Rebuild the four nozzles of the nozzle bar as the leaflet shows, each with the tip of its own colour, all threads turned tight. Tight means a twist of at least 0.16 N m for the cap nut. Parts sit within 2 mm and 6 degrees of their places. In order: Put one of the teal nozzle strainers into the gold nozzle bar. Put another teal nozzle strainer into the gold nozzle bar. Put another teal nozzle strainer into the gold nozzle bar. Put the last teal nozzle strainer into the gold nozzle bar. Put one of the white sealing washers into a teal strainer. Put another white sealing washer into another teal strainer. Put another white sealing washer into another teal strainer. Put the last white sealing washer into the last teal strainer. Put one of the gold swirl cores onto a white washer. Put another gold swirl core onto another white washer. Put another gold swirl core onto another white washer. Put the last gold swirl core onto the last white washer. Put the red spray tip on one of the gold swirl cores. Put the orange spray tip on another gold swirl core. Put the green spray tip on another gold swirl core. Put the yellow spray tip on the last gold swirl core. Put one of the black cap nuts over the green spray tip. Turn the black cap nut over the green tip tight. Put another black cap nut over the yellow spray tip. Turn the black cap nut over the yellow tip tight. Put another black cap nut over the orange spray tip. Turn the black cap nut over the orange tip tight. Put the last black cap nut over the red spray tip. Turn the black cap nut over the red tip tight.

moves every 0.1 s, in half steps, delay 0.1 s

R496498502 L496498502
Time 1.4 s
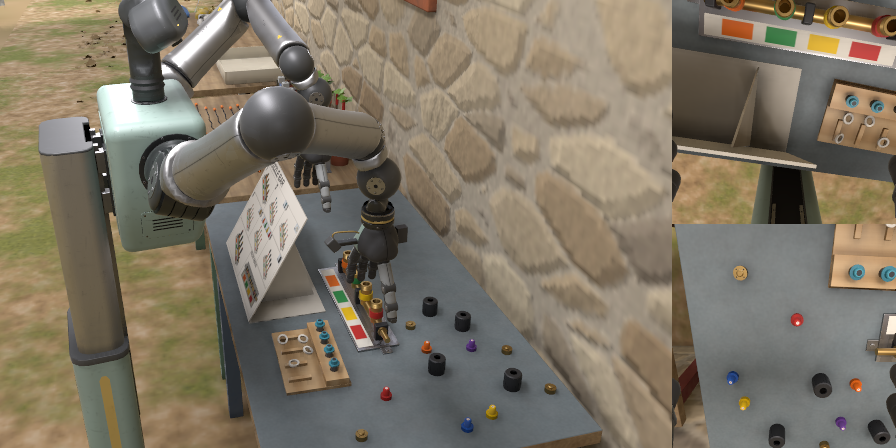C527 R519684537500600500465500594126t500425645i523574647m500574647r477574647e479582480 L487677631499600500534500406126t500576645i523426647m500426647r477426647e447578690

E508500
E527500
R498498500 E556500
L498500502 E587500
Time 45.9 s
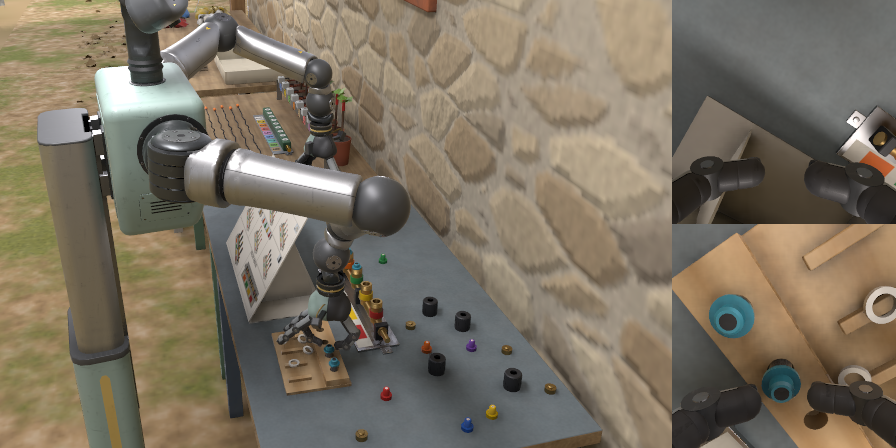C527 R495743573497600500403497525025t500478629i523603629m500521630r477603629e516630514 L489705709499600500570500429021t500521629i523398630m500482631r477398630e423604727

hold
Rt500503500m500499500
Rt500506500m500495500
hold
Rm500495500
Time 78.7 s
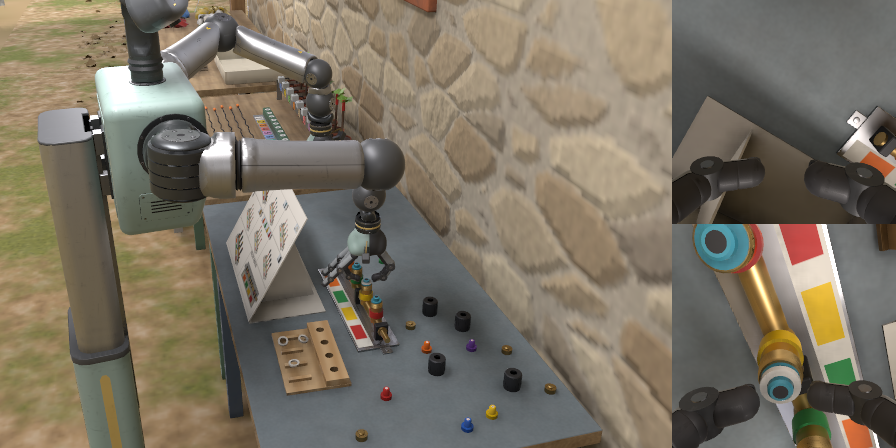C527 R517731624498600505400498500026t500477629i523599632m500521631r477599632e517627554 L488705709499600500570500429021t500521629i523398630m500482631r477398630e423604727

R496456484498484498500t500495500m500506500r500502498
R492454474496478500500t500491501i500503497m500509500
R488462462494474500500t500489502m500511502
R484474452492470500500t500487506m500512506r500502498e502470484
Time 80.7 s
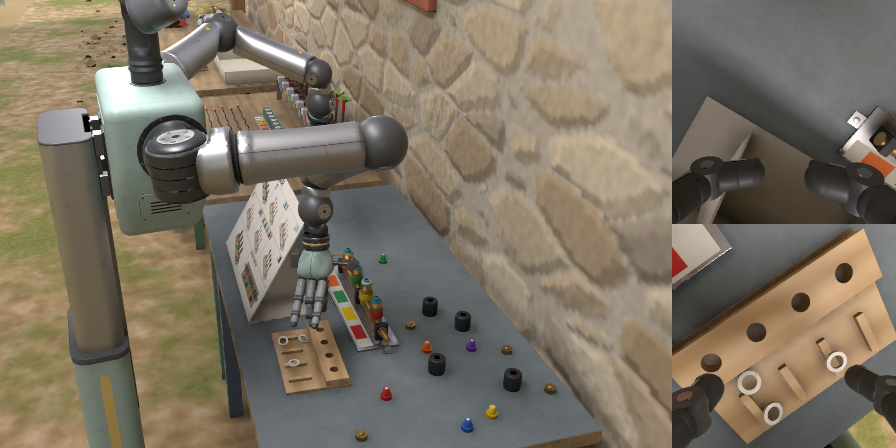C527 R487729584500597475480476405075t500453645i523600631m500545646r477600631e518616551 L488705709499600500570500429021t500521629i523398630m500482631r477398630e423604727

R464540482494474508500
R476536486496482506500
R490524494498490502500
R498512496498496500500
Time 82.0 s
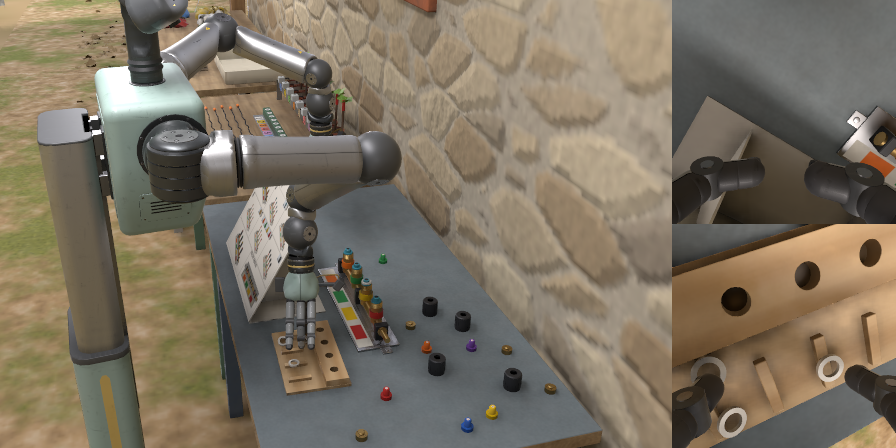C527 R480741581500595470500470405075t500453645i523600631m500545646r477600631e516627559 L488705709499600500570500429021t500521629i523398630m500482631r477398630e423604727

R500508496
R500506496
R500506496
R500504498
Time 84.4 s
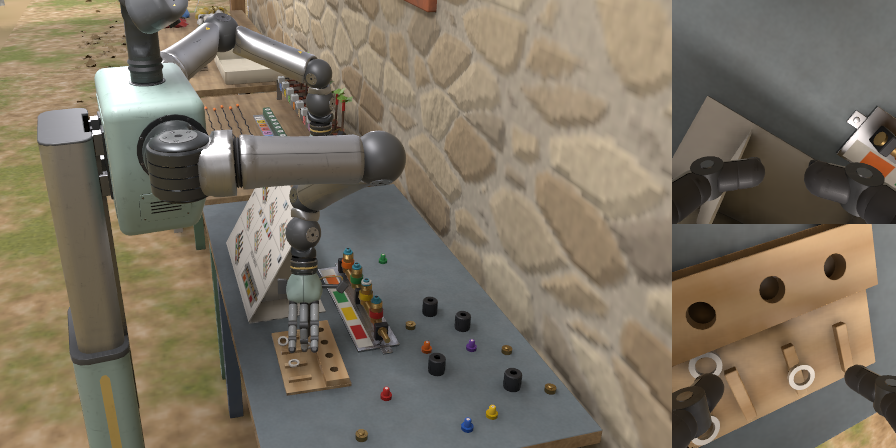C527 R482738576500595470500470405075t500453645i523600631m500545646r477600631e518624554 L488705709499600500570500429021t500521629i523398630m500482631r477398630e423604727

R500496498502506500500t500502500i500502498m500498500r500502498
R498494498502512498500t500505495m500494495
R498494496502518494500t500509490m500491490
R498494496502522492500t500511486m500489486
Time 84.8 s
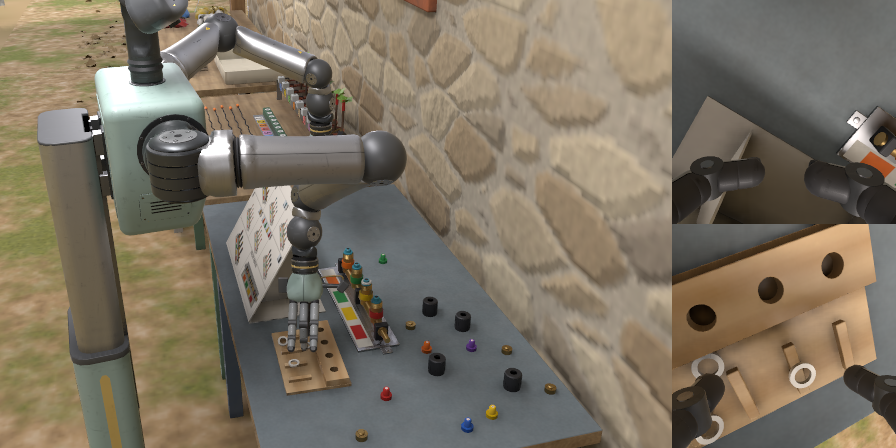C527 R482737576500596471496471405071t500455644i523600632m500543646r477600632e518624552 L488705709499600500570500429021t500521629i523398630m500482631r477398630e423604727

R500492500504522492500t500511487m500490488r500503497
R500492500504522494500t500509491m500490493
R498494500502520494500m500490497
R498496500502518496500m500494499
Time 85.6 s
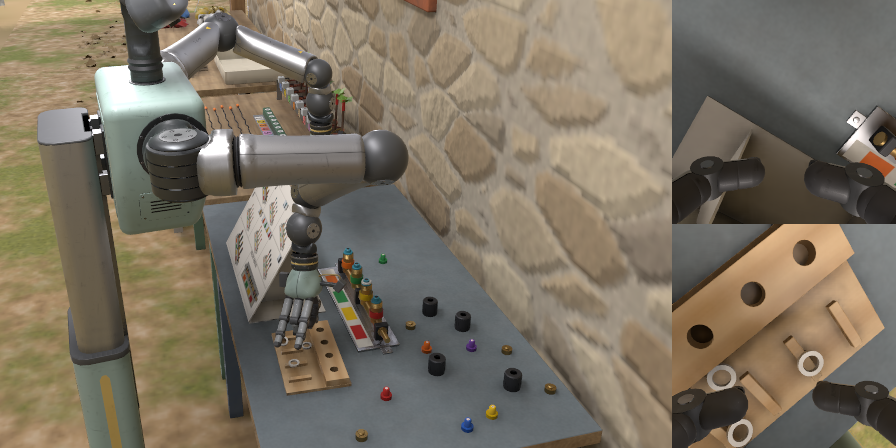C527 R482735576500596474466475409034t500471628i523600632m500523631r477599632e518622550 L488705709500600500570500429021t500521629i523398630m500482631r477398630e423604727

R500498500502516494500t500502500i500503497m500499500r500504497
R500498500502516494500t500499500m500499500
R498498500502516496500t500500499i500501499m500496499r500500499
R498498500502516496500t500499500i500504497m500500501r500501499
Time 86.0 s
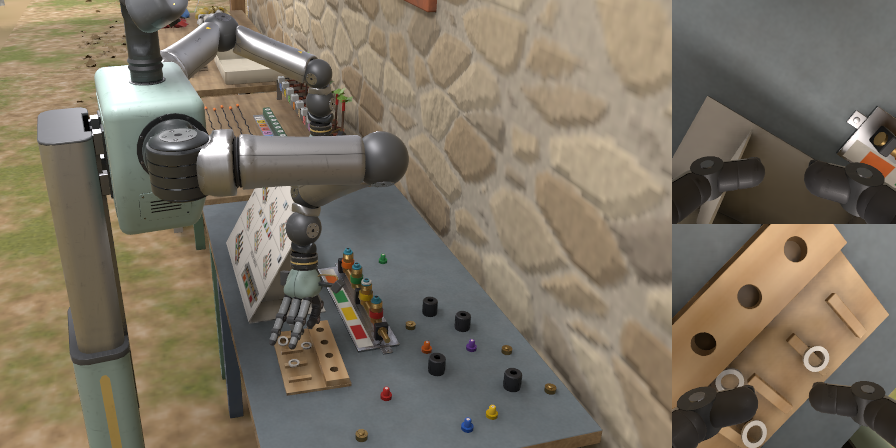C527 R482735577500597475454478414028t500476629i523599632m500522630r477601630e519623549 L488705709499600500570500429021t500521629i523398630m500482631r477398630e423604727

R498500502504518496500t500501501m500501501r500503497
R498500502504520496500r500504496
R498500502502522494500
R500500502502522494500r500504496
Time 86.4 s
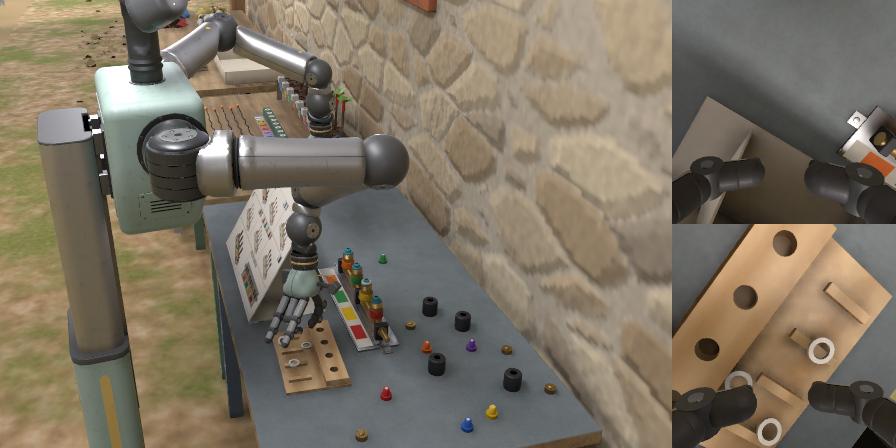C527 R482735578499597477442481421028t500476629i523602630m500521631r477600632e519623547 L488705709499600500570500429021t500521629i523398630m500482631r477398630e423604727

R500500502504524494500r500502498
R498500502504528494500
R496500502504532494500
R498502502504534492500
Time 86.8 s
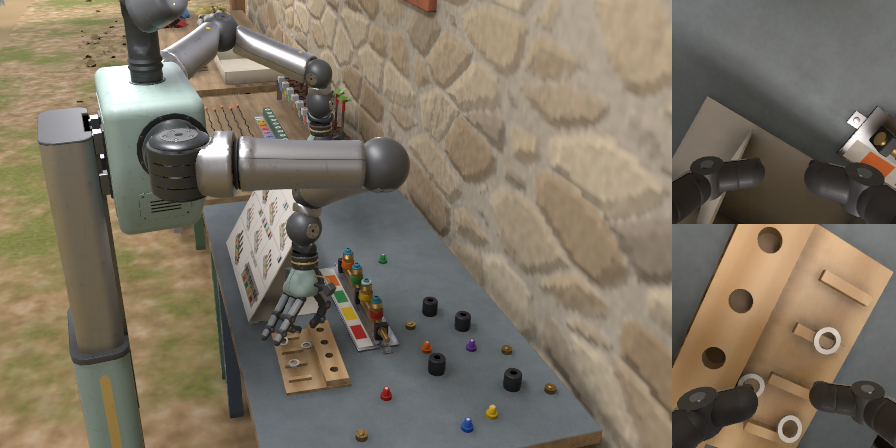C527 R482735579500598479427485433028t500476629i523602629m500522631r477599633e519625546 L488705709499600500570500429021t500521629i523398630m500482631r477398630e423604727

R498502502504536492500r500502498
R498502504504540492500
R498502504506544492500
R500504504506546492500r500502498
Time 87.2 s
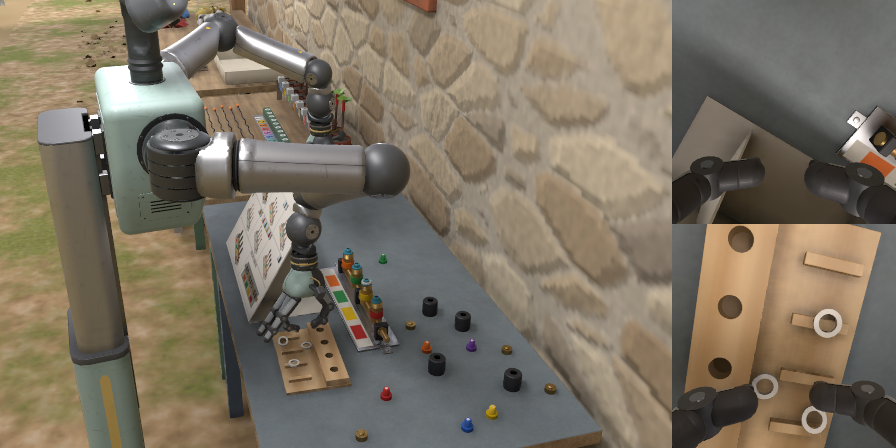C527 R482736580500598482411491455028t500476629i523603629m500522631r477597634e519627544 L488705709499600500570500429021t500521629i523398630m500482631r477398630e423604727

R500504504506550492500
R498504504506554492500e500506488
R498504504506554492500r500504497
R498504504506554492500
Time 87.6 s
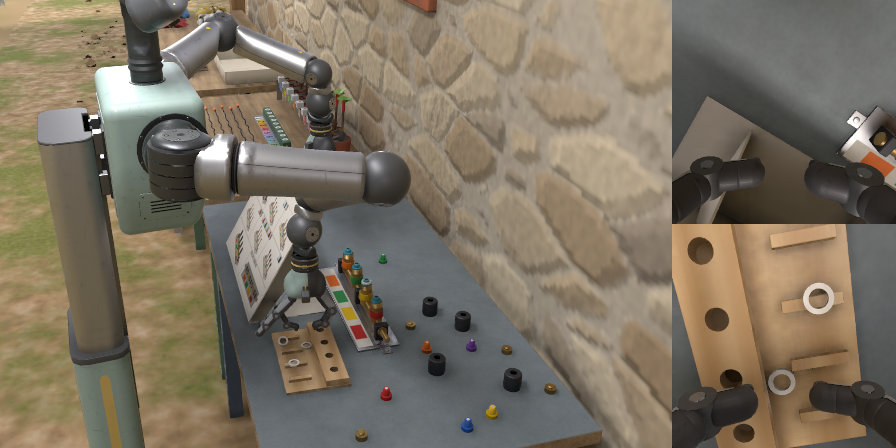C527 R482737581499599486400498492028t500476629i523603629m500522631r477595635e519629541 L488705709499600500570500429021t500521629i523398630m500482631r477398630e423604727

R498504504508556494500
R498504504508556494500r500504496
R498504504506556494500r500504496
R498504506506556496500
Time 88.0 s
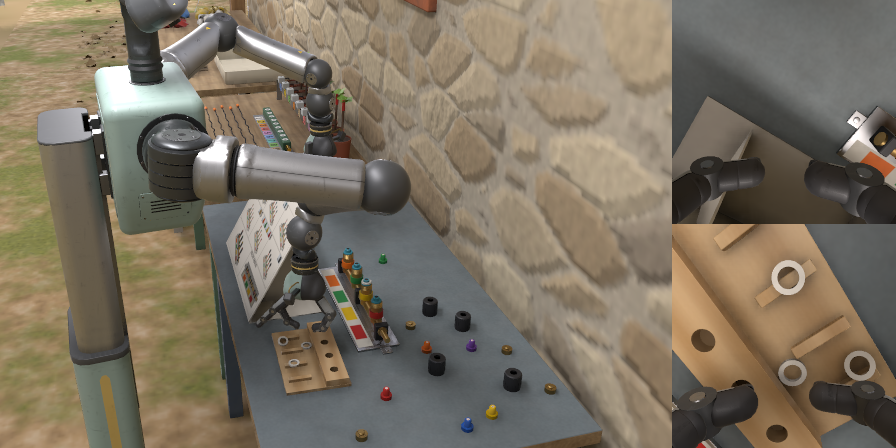C527 R482738583499600491406502534028t500476629i523603629m500522631r477599632e519632537 L488705709499600500570500429021t500521629i523398630m500482631r477398630e423604727

R500504506506556496500r500503498
R498506506506556496500e500510484
R496506504506552498500r500504496
R498506504506548498500
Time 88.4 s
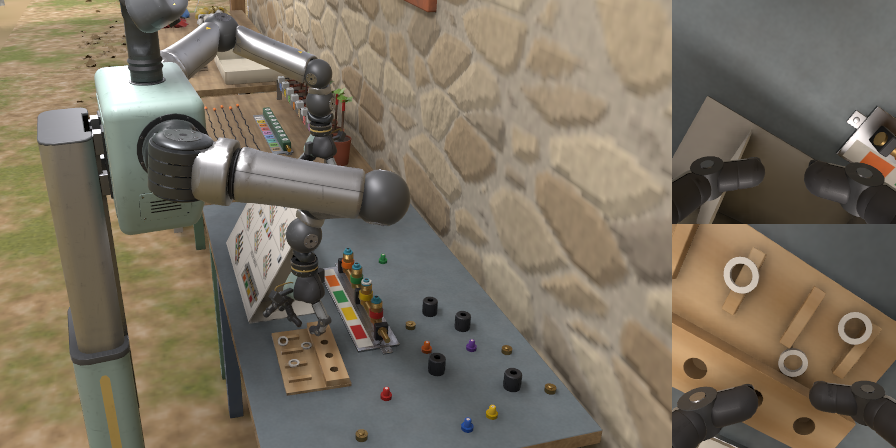C527 R482739585499600496429503570028t500476629i523603629m500522631r477600632e518635534 L488705709499600500570500429021t500521629i523398630m500482631r477398630e423604727

R498506504506544500500r500502498
R498504504504540500500
R500504502504534500500
R498506502504530500500
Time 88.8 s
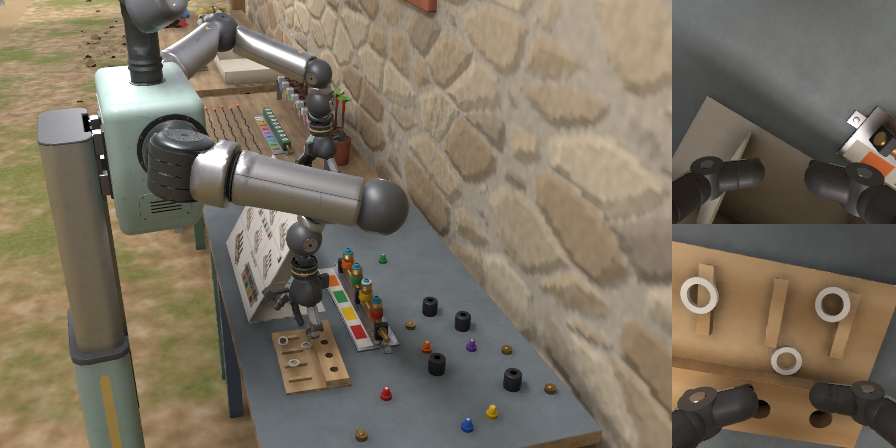C527 R482741586499600500457500590028t500476629i523603629m500522631r477603629e518638531 L488705709499600500570500429021t500521629i523398630m500482631r477398630e423604727

R498506502504526500500
R498504502502520500500e500502498
R498508500502518500500
R498512500502514500500
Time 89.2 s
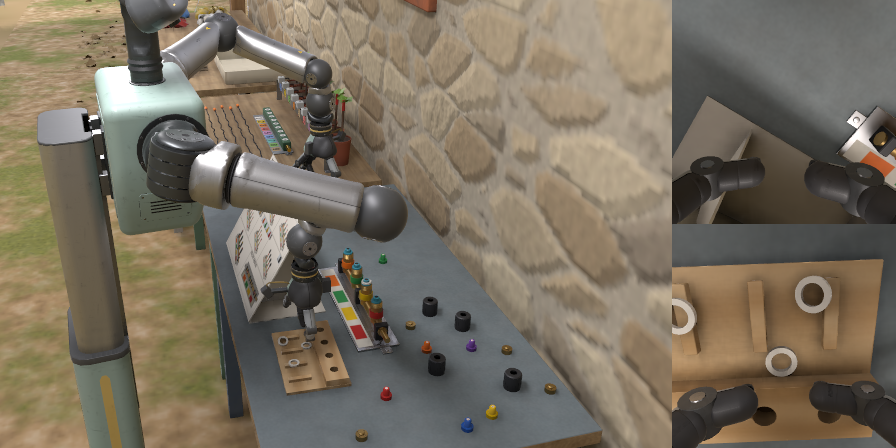C527 R482742587499600502476498597028t500476629i523603629m500522631r477603629e517640529 L488705709499600500570500429021t500521629i523398630m500482631r477398630e423604727

R498508498502508500500
hold
hold
R498506498
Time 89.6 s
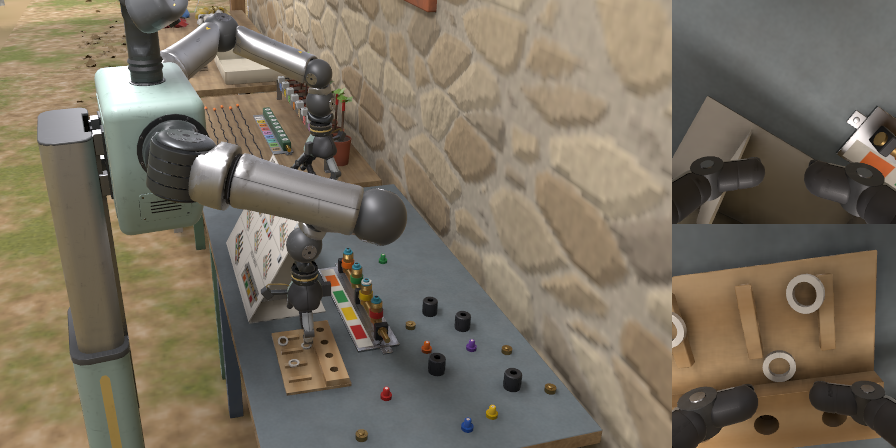C527 R482744587499600503483497598028t500476629i523603629m500522631r477603629e517641528 L488705709499600500570500429021t500521629i523398630m500482631r477398630e423604727

R498512498500498498500
R498508498
R498502498
hold
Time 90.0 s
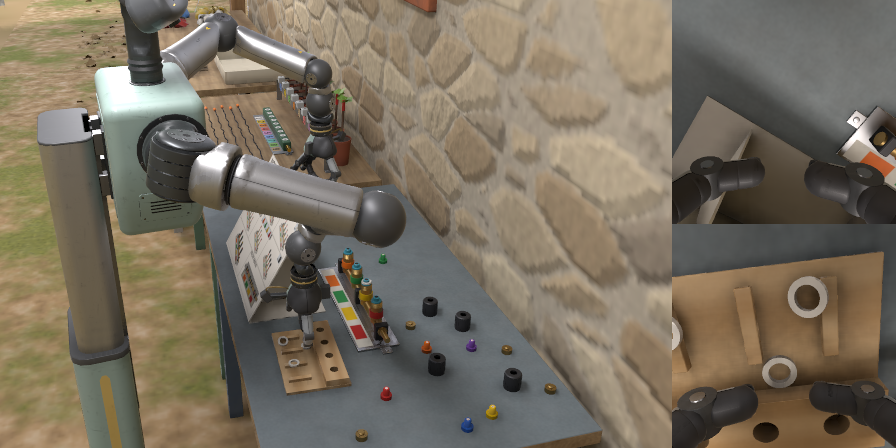C527 R482746587500600503482497598028t500476629i523603629m500522631r477603629e517642528 L488705709499600500570500429021t500521629i523398630m500482631r477398630e423604727

hold
R500508498500498500500
R502518496500496500500
R502524496500496500500
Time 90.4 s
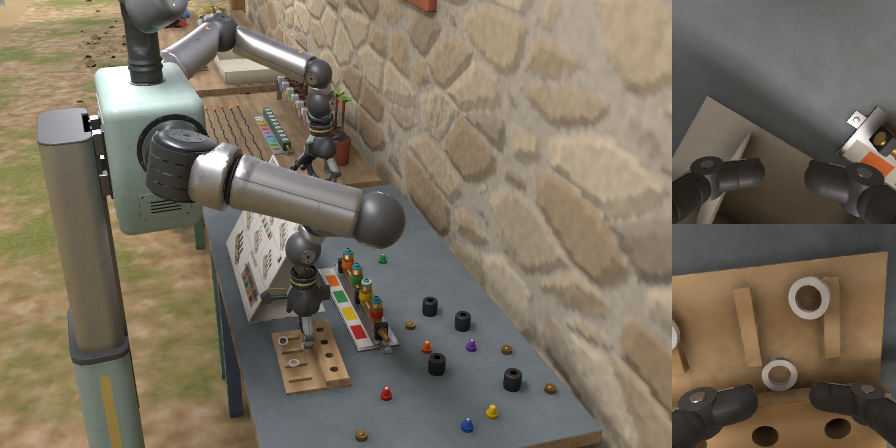C527 R482747587500600503481497598028t500476629i523603629m500522631r477603629e516643528 L488705709499600500570500429021t500521629i523398630m500482631r477398630e423604727

R500526498500496500500
R500520498
R498510498
hold
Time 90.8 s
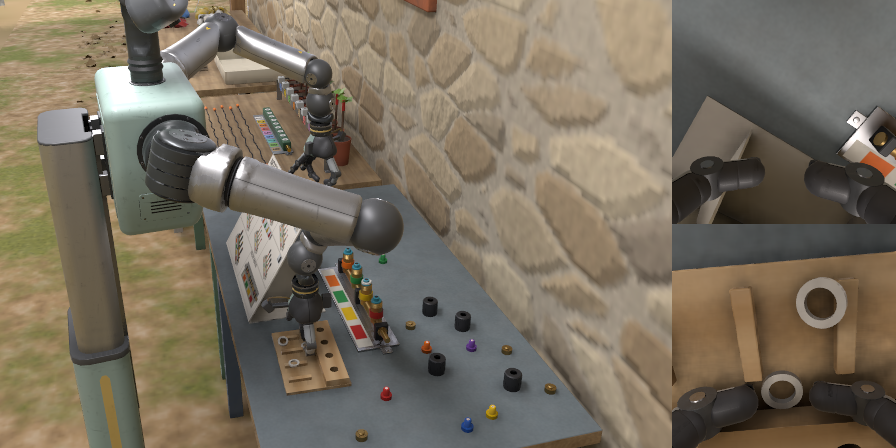C527 R482752587499600503478497598028t500476629i523603629m500522631r477603629e516646528 L488705709499600500570500429021t500521629i523398630m500482631r477398630e423604727

hold
Rt500502500m500498500
Rt500505500m500495500
hold
Rm500495500
Rt500503500m500495500
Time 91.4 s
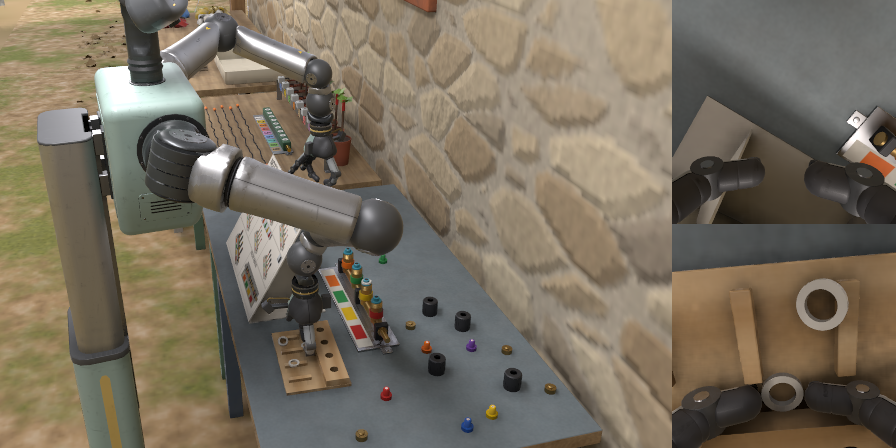C527 R482752587500600503478497598022t500479629i523603629m500518631r477603629e515646528 L488705709499600500570500429021t500521629i523398630m500482631r477398630e423604727

Rt500498500m500499500
Rt500500499i500498502m500497498r500498502
Rt500501498i500494505m500495497r500494505
hold
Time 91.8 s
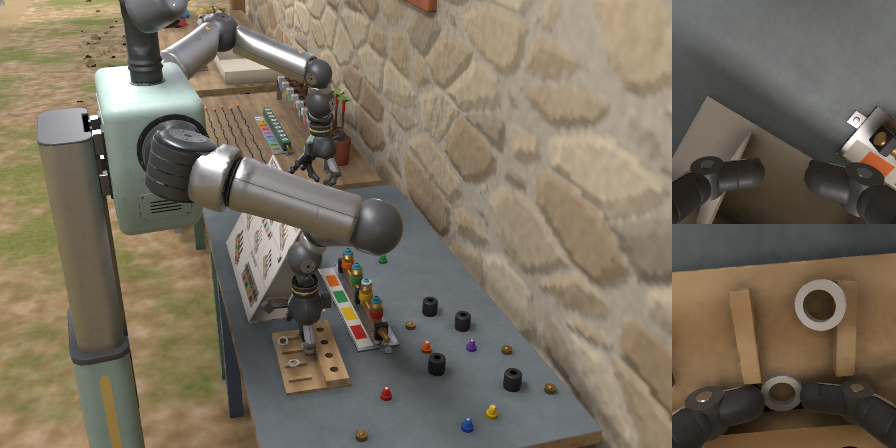C527 R482752587500600503478497598019t500480629i523602629m500516631r477603629e515646528 L488705709499600500570500429021t500521629i523398630m500482631r477398630e423604727

Rt500503499i500494505r500494505
Ri500494505m500496499r500494505
Ri500494505r500494505
Rt500503499r500493505
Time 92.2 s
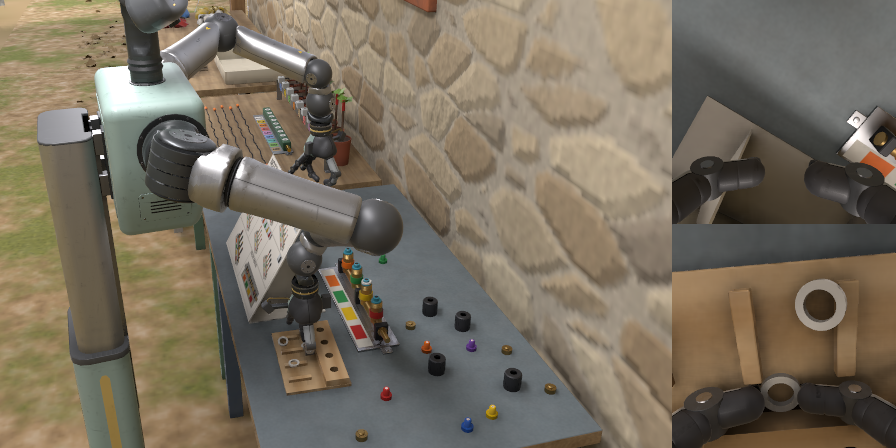C527 R482752587500600503478497598018t500480628i523596635m500515630r477596635e515646528 L488705709499600500570500429021t500521629i523398630m500482631r477398630e423604727

hold
R500490498
R502478498500502500500r500497502
R516460498500506500500t500504499m500495498r500497502e508468496
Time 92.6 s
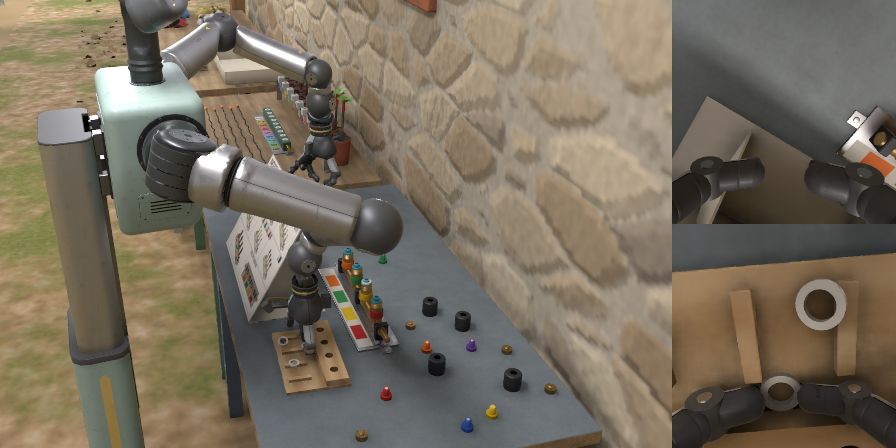C527 R482751587499600503478497598017t500480629i523591639m500515630r477589639e516646528 L488705709499600500570500429021t500521629i523398630m500482631r477398630e423604727

R532444500500510500500
R554436502500516500500
R568436500500520500500
R572442502500522500500
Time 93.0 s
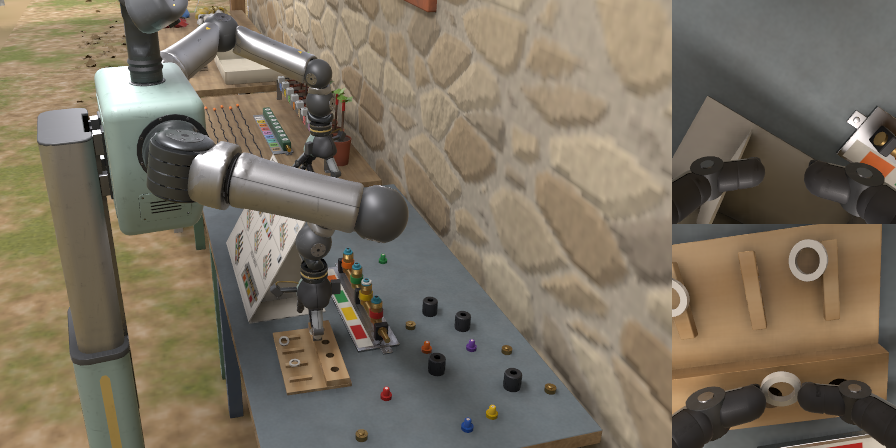C527 R489741587500600503486497599017t500481629i523591639m500515631r477587641e517637525 L488705709499600500570500429021t500521629i523398630m500482631r477398630e423604727

R562454504500522500500
R554462514500520500500
R546466524500518500500e504476518
R538470536498520500500e508476534
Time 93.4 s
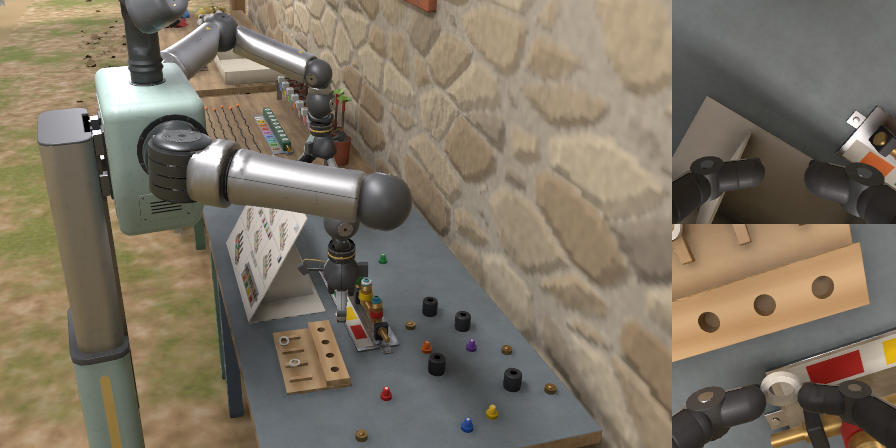C527 R504730589500600503502497600017t500481629i523591639m500515631r477587641e518630521 L489705709499600500570500429021t500521629i523398630m500482631r477398630e423604727

R532474546500520498500
R524480556500520498500e506486558
R520482568500522500500e504476570
R510490576500524500500e502484584
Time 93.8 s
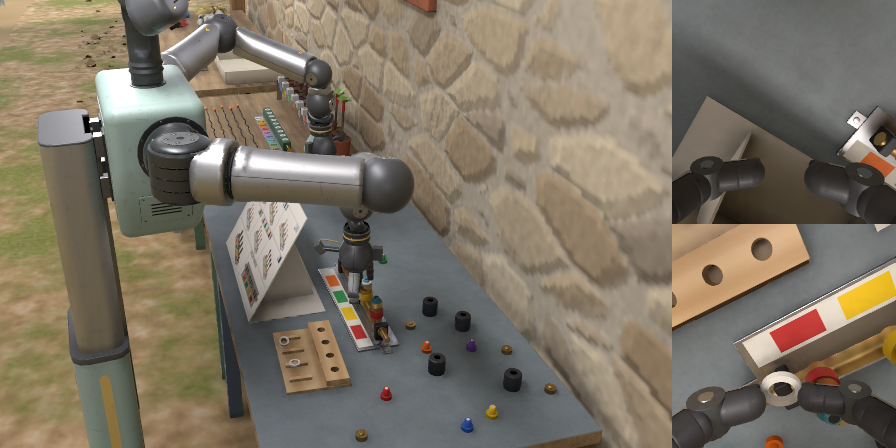C527 R512724599500600503517497598017t500481629i523591639m500515631r477587641e519625530 L489705709500600500570500429021t500521629i523398630m500482631r477398630e422604727

R506494586500526498500e495500588
R499496594500528498500e489510594
R495498600502528500500e483510598
R493504600502526500500
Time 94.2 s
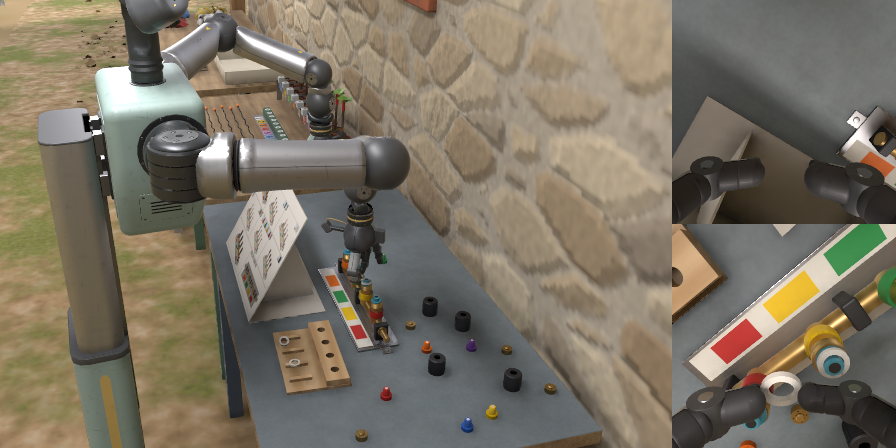C527 R514723618501600502536498593017t500481629i523591639m500515631r477587641e519624549 L489705709500600500570500429021t500521629i523398630m500482631r477398630e423604727

R495504594502522498500
R494508574502516498500e472502576
R496510554502510500500e476494564
R500510530e484496542
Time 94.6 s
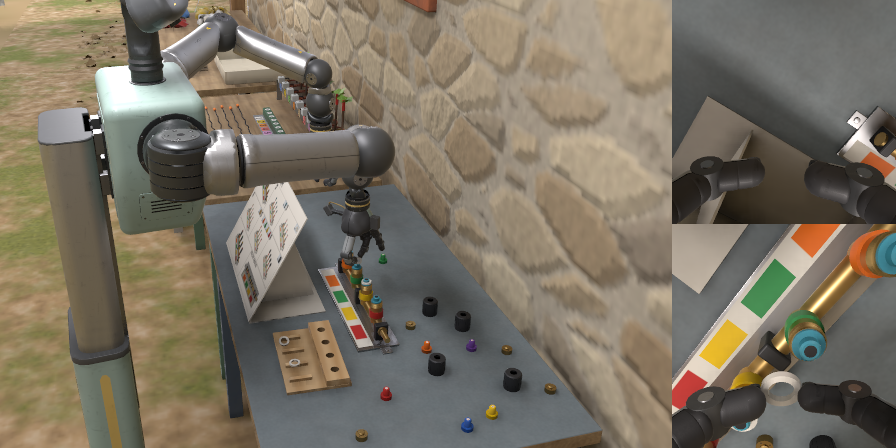C527 R512725639501600502551498586017t500481629i523591639m500515631r477587641e513626569 L488705709499600500570500429021t500521629i523398630m500482631r477398630e423604727

R498510512500502498500
R498504502502502498500
hold
R500498496
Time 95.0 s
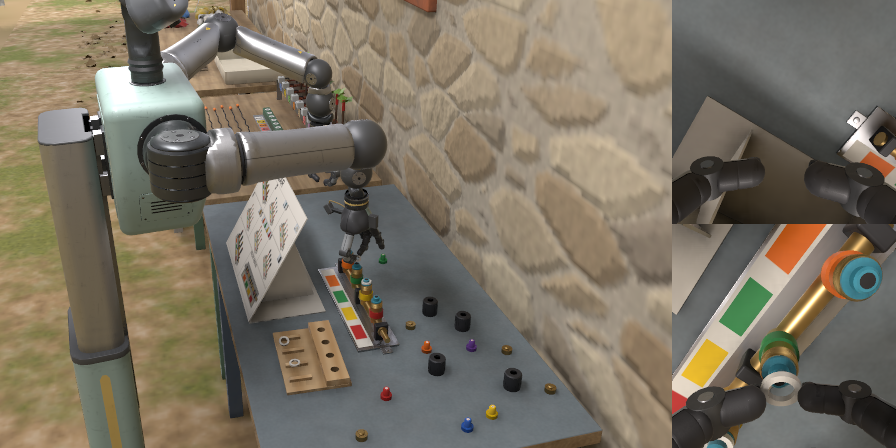C527 R512727644502600502554497584017t500481629i523591639m500515631r477587641e511625574 L488705709500600500570500429021t500521629i523398630m500482631r477398630e423604727

hold
hold
R498498498498500498500
R498500496496500496500
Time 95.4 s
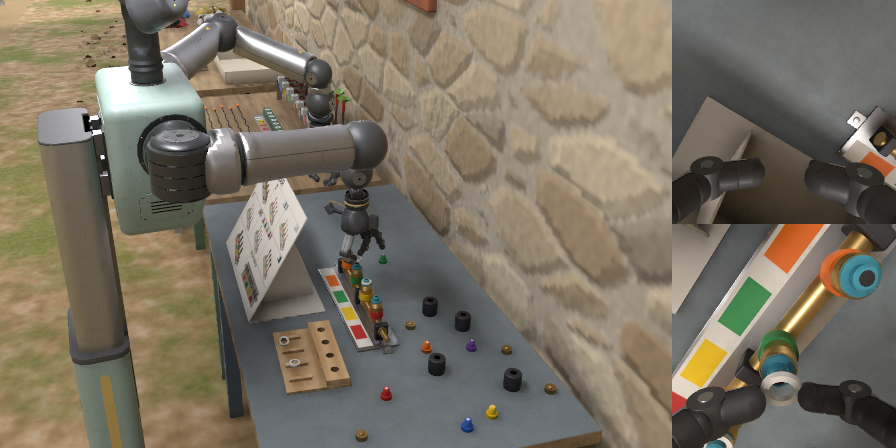C527 R513727644502600503554497584017t500481629i523591639m500515631r477587641e511625574 L488705709499600500570500429021t500521629i523398630m500482631r477398630e423604727

R498500496494500494500
R498500498494500492500
R498502498492500490500
R500502496492500490500e482488530
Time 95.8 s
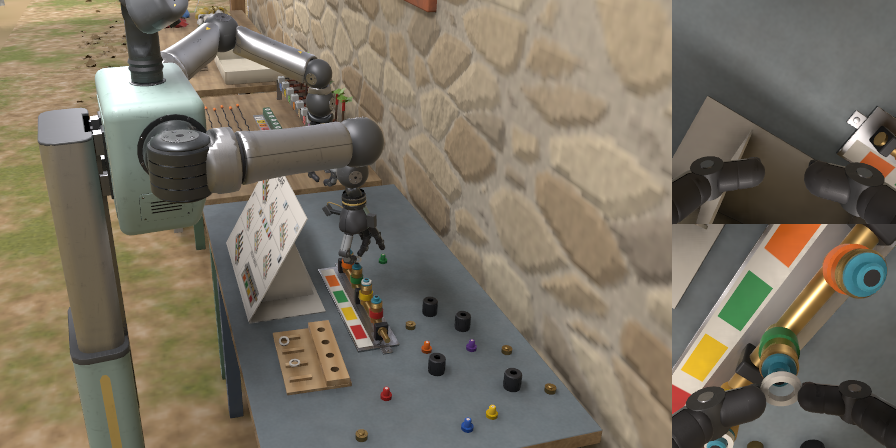C527 R513727643507600498554498584017t500481629i523591639m500515631r477587641e509625577 L488705709499600500570500429021t500521629i523398630m500482631r477398630e423604727

R498502496492500490500
R498500496492500490500e480490530
R498506496494500492500
R500508498496500496500
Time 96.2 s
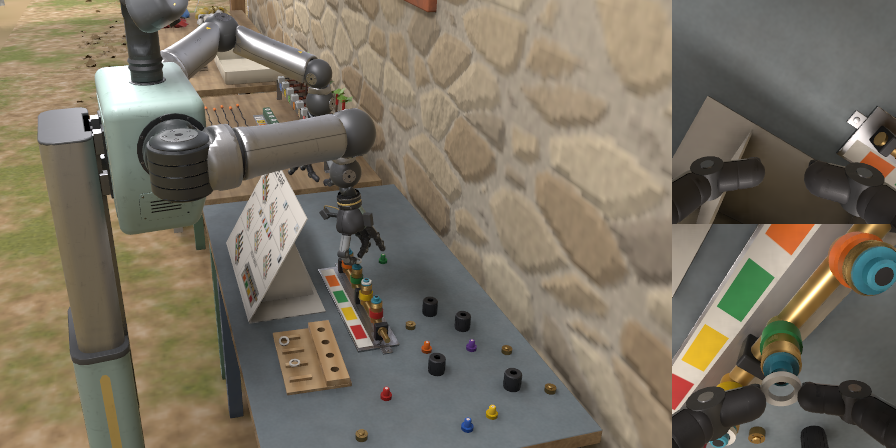C527 R513728643514599492554500584017t500481629i523591639m500515631r477587641e506623583 L488705709499600500570500429021t500521629i523398630m500482631r477398630e423604727

R500512496498500498500
R500514496
R498512496
R498506498
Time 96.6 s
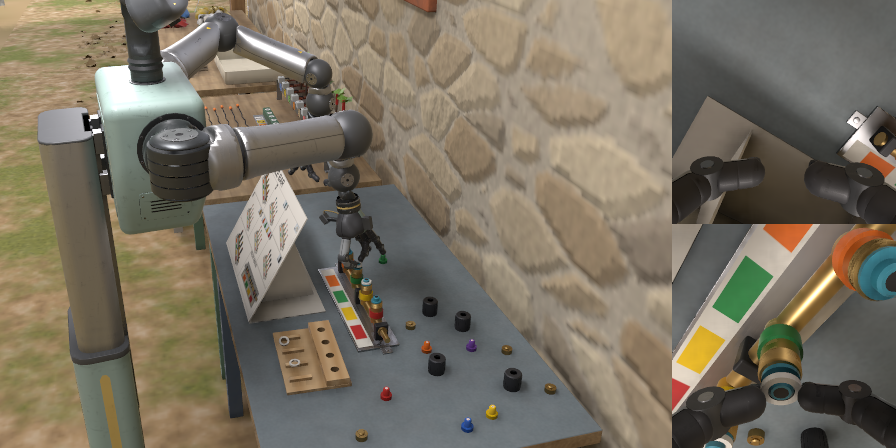C527 R513731643515598490554500584017t500481629i523591639m500515631r477587641e504624585 L488705709499600500570500429021t500521629i523398630m500482631r477398630e423604727

R498502498
hold
hold
hold
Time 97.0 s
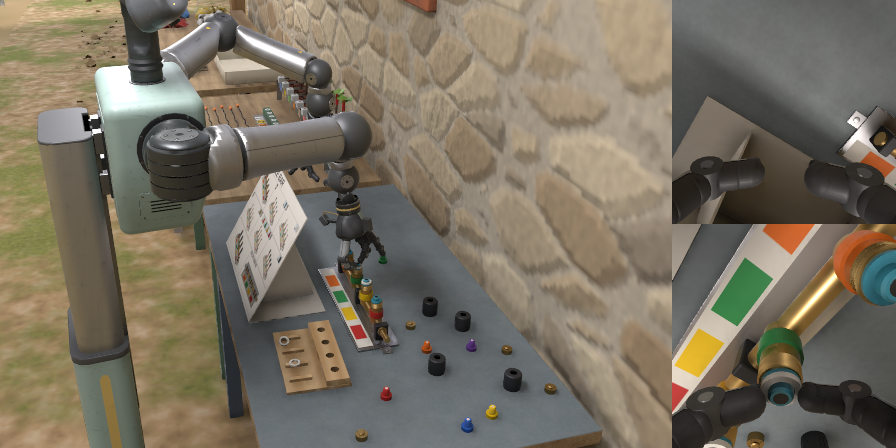C527 R513732643515598491554500584017t500481629i523591639m500515631r477587641e504625586 L488705709499600500570500429021t500521629i523398630m500482631r477398630e423604727

hold
R498498496
hold
R500498496
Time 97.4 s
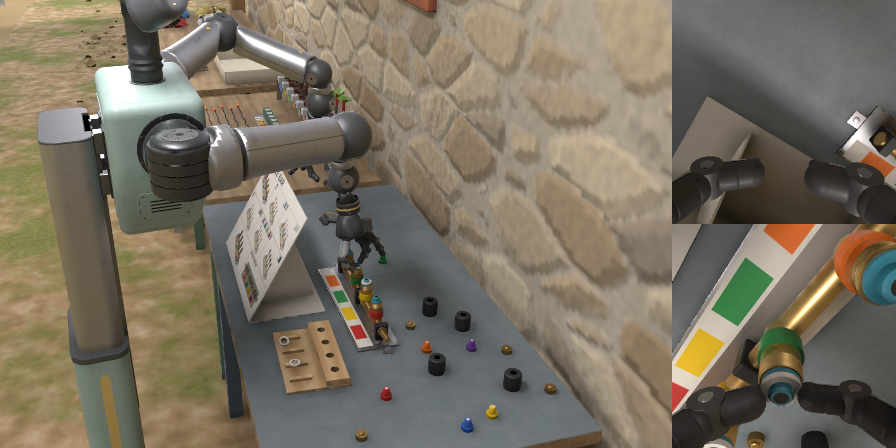C527 R513732643515598491554500584017t500481629i523591639m500515631r477587641e504625586 L488705709499600500570500429021t500521629i523398630m500482631r477398630e423604727

hold
hold
R498498496
hold
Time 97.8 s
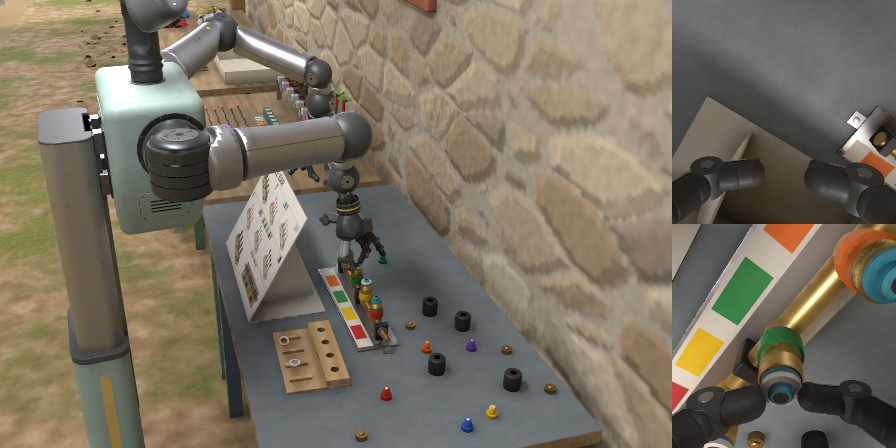C527 R513732643515598491554500584017t500481629i523591639m500515631r477587641e504625585 L488705709499600500570500429021t500521629i523398630m500482631r477398630e423604727

hold
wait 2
Rt500503498m500495498
Rt500501499m500498499
Rt500499500m500501500
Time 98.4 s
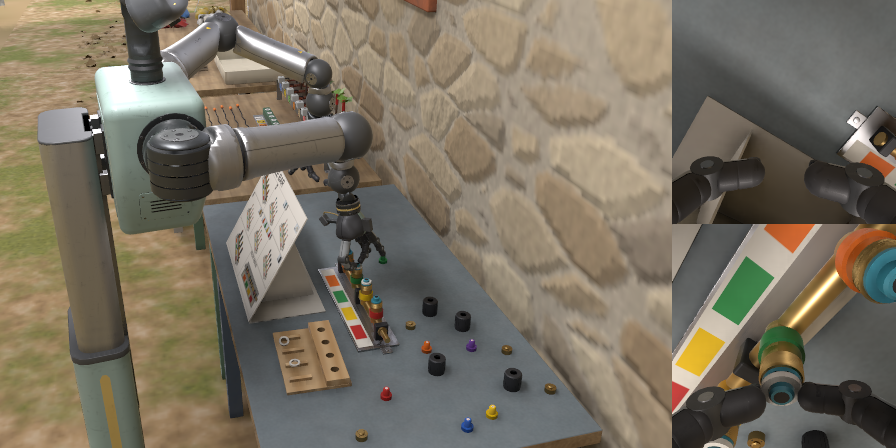C527 R513732643515598491554500584017t500481629i523591639m500515631r477587641e504625585 L488705709499600500570500429021t500521629i523398630m500482631r477398630e423604727

hold
Rt500499500
Rt500497500i500504497m500504500r500506496
Ri500506495m500505500r500510493
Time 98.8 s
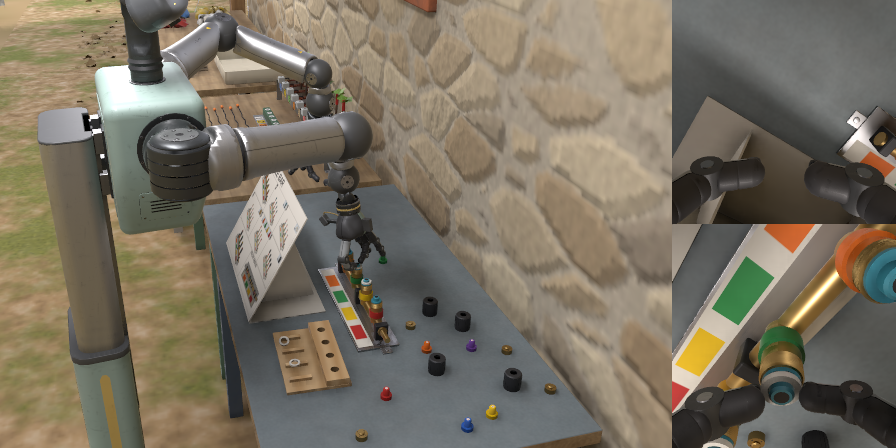C527 R513732643515598491554500584019t500480629i523591639m500516631r477587641e504625585 L488705709499600500570500429021t500521629i523398630m500482631r477398630e423604727

Rt500498500m500504500r500511492
Ri500507494r500510492
Ri500507494r500508494
Lm500499500
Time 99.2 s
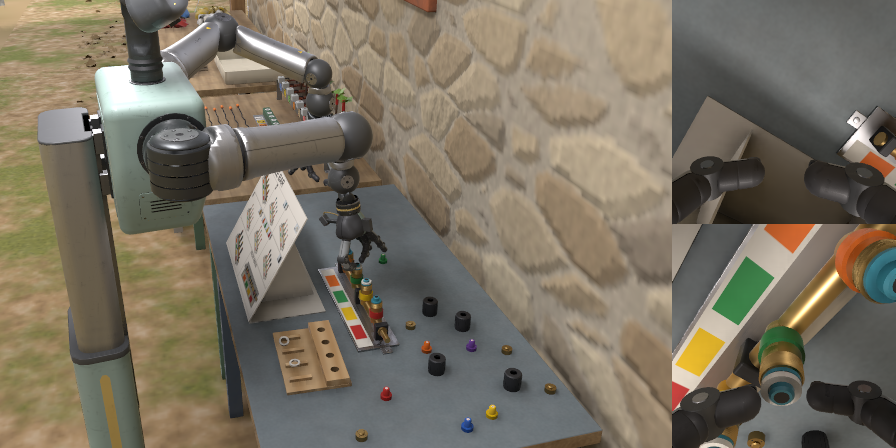C527 R513732643515598491554500584025t500478629i523598633m500520631r477598633e504625585 L488705709499600500570500429021t500521629i523398630m500482631r477398630e423604727

Rr500503497 L498488496t500504500m500496500
L498476496500498500500t500507500m500492500
R498490496i500501499r500501499 L498456494500496500500t500510500m500490500
R498478496 L498438490500496502500t500512501m500488501
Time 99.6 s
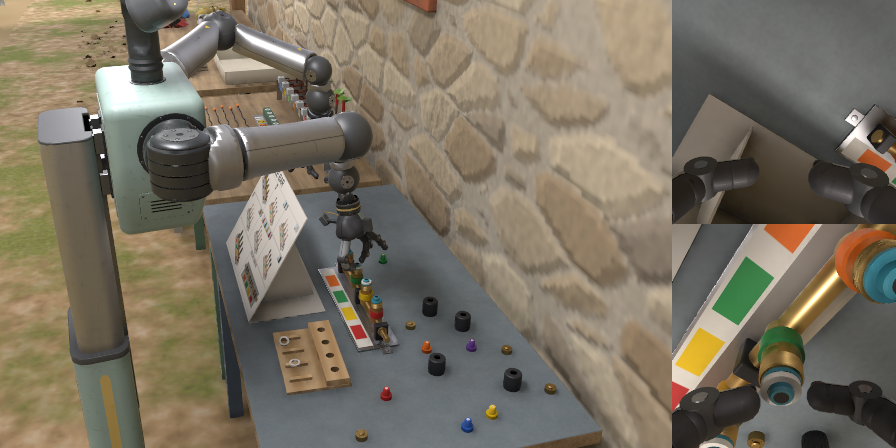C527 R513732643515598491554500584025t500478629i523602630m500520631r477602630e504625585 L488702709499600500571500430029t500524629i523398630m500477631r477398630e422603727

R500466484 L496428484500494502500t500513506m500488506
R500460468e516462476 L496426476500492502500t500513511m500489510e504452484
R502460442500500502500e526446456 L496430468500492504500t500512513m500488513e506444480
R504462416502500504500e536450430 L496436462500494504500t500510511m500490510e510446476
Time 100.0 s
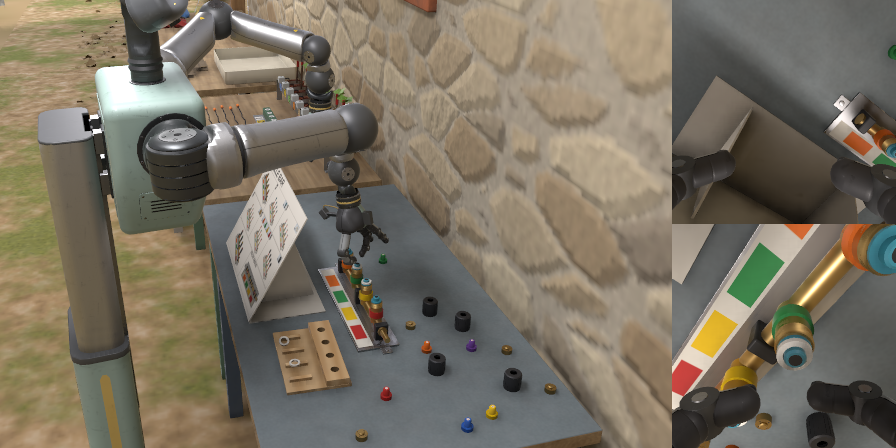C527 R513725638515598491553500584025t500478629i523602629m500520631r477603629e507620582 L488687705498600500574501433058t500538636i523398630m500463638r477398630e421596725

R505466400e541462410 L494448454500492504500e512458478
R505470392502500504500e539470398 L494454446500492502500e512460478
R503474390502500506500e531476394 L492464438500492502500e516460474
R503474390502500506500e523478390 L490472434500492504500e522468474
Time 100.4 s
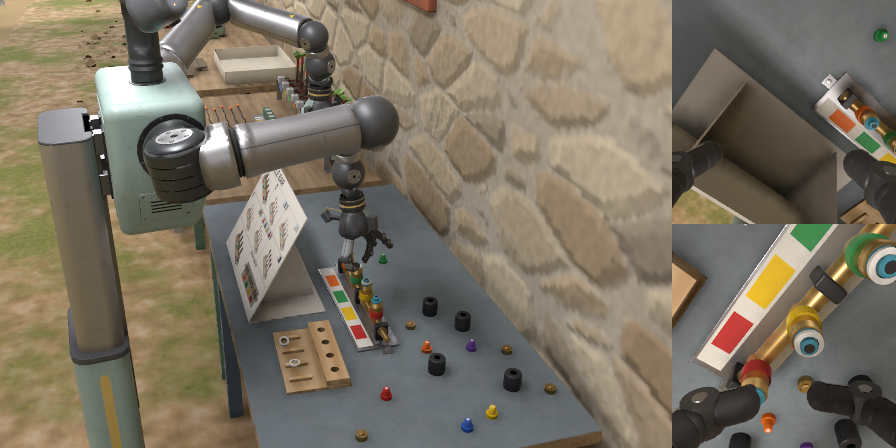C527 R514718617512599493553499585025t500478629i523602629m500520631r477603629e515610563 L487676695496600500578503438075t500547645i523398630m500454646r477398630e422585721

R505476390502500506500e515480386 L488482426500490504500e528480476
R505476392502502506500e507480386 L488490416500488504500t500500499
R505476390502502506500 L489496404498486504500e540482468
R505476390502500506500 L489498396498486506500e546472456
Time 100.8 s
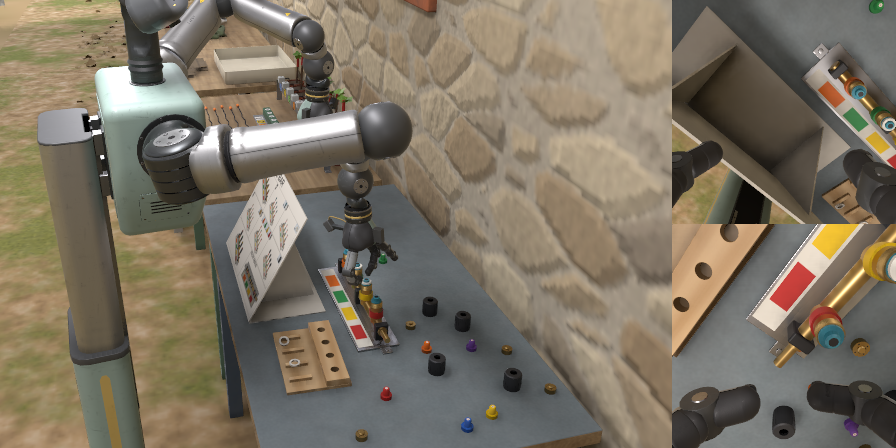C527 R515712593508600495554500584025t500478629i523602629m500520631r477603629e518605537 L485673679493600500583506445075t500547645i523398630m500454646r477398630e427580715

R505476390502500506500 L487498394500484506500e552476452
R505476390502500506500 L487498392502484506500
R503476392502500506500 L487498392500484506500
R503478392502500506500 L487502392500482506500
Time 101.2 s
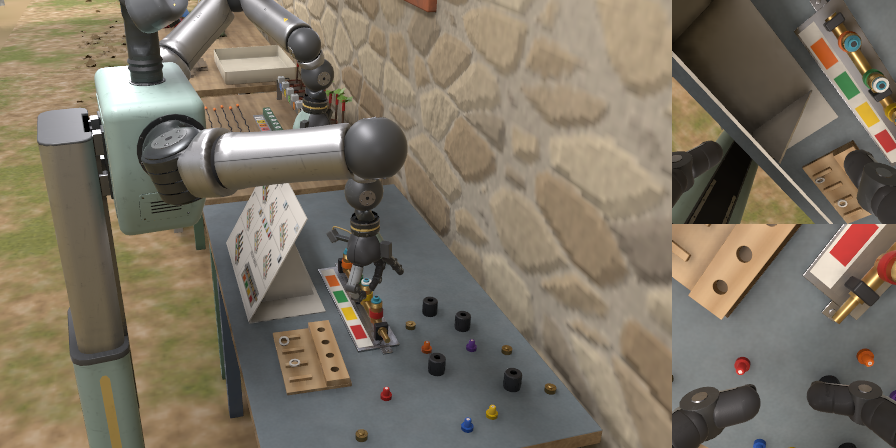C527 R516707569504600498554500584025t500478629i523602629m500520631r477603629e514602510 L482672655489599500589510455075t500547645i523398630m500454646r477398630e437575706

R505480396502500504500 L483506396500482506500
R503482398502500504500 L481508398500482506500e554504442
R500488414 L481514400500482506500
R500496434500500502500e458510450 L479518404500484506500
